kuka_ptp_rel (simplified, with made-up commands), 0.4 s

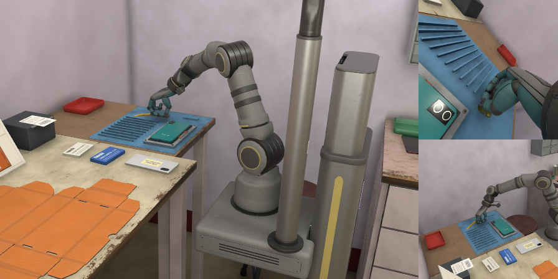R joints 17 20 -26 96 51 49 -74, 489 -228 17, 3 4 -100, 100 9 3, 0, tips 14 30 91, 15 48 92, 6 37 57. Torso joints 340. Base. Camera -214 1134 581, 32 -86 -39, -93 -36 3

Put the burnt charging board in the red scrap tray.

PTP_REL {A1 -1.10, A2 -0.36, A3 -0.28, A4 -3.27, A5 -1.64, A6 0.90, A7 3.89}
